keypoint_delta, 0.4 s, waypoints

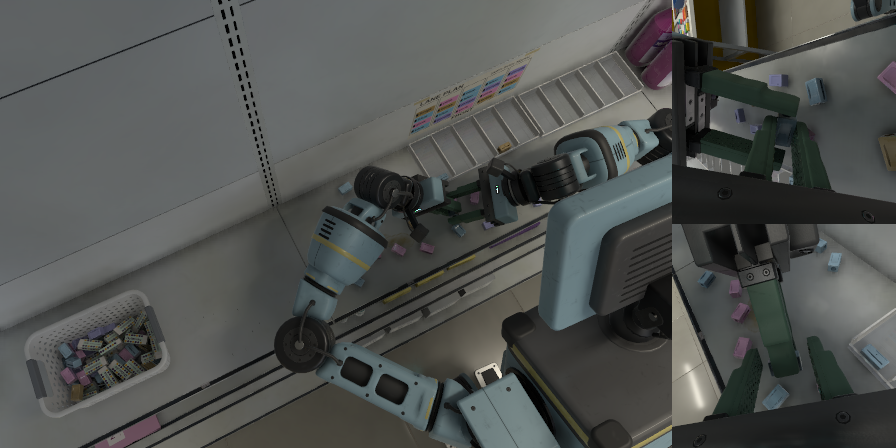R 252 1060 413, -76 65 -4, -5 1 100, 44. L 247 1065 414, 76 65 5, -64 76 -3, 16. Base. Camera 2136, 1 94 34, 100 -1 0

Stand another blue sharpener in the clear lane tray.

R500500500499499519501499481 L500500500503497500497504500 B500500500
